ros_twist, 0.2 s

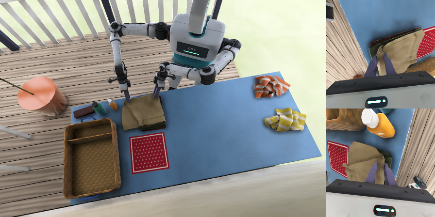R 495 -358 67, 38 21 -90, -79 -43 -44, 24. L 397 -181 71, 44 -17 -88, 83 46 32, 24. Base. Camera 934 105 1296, -34 -15 -93, -33 94 -3

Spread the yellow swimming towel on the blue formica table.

right_twist: {linear: {x: -0.041, y: -0.015, z: 0.026}, angular: {x: 0.00, y: 0.00, z: 0.00}}
right_gripper: {position: 0.024}
left_twist: {linear: {x: -0.033, y: -0.020, z: 0.025}, angular: {x: -0.12, y: 0.12, z: -0.04}}
left_gripper: {position: 0.024}
cmd_vel: {linear: {x: 0.000, y: 0.000}, angular: {z: 0.00}}
